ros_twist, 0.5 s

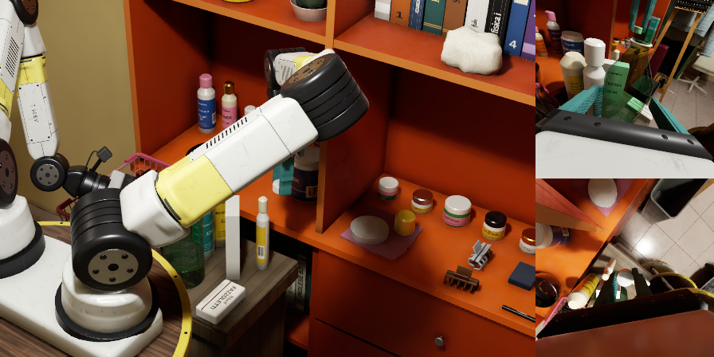R 570 -161 923, -1 1 -100, -63 -78 0, 31. L 455 44 827, 45 -81 -37, -87 -49 0, 106. Camera -690 -947 1954, 69 45 -57, 55 -83 1

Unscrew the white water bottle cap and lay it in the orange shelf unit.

right_twist: {linear: {x: 0.115, y: -0.184, z: -0.094}, angular: {x: 0.00, y: -0.01, z: -0.70}}
right_gripper: {position: 0.000}
left_twist: {linear: {x: -0.034, y: 0.143, z: 0.094}, angular: {x: 0.00, y: 0.00, z: -0.44}}
left_gripper: {position: 0.109}
